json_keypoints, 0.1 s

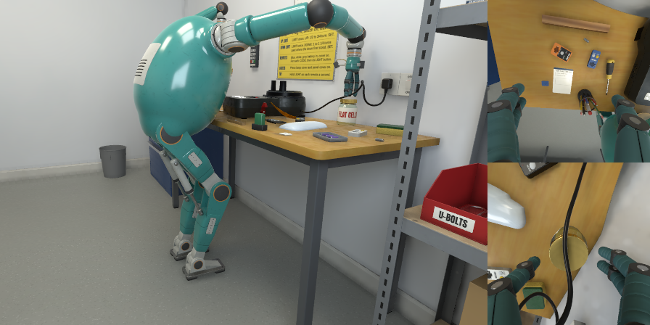R 552 -410 886, 0 0 -100, 88 47 0, 87, tips 0 -53 146, 12 52 146, -12 52 147. L 340 406 1082, 0 1 -100, 0 -100 -1, 126, tips 0 75 145, 12 -74 147, -12 -74 147. Base. Camera -532 -1382 936, 49 83 -26, 87 -50 3
{"right": {"points": [552.6, -409.6, 1006.3, 504.8, -434.6, 886.4, 599.9, -384.5, 886.3], "thumb": [0.0, -52.7, 145.9], "index": [11.5, 52.1, 146.4], "middle": [-11.5, 51.6, 146.7]}, "left": {"points": [339.9, 405.5, 1201.5, 339.5, 333.2, 1081.1, 339.8, 479.3, 1082.0], "thumb": [0.0, 75.1, 145.4], "index": [11.5, -74.1, 146.5], "middle": [-11.5, -74.1, 146.5]}, "base": [0.0, 0.0, 0.000]}

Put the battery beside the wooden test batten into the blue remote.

{"right": {"points": [552.2, -409.6, 989.9, 504.8, -434.6, 869.8, 599.8, -384.4, 869.9], "index": [11.5, 51.4, 147.0], "middle": [-11.5, 52.0, 146.7]}, "left": {"points": [339.8, 405.6, 1201.5, 339.4, 333.3, 1081.1, 339.7, 479.4, 1082.0]}, "base": [0.1, 0.1, 0.000]}
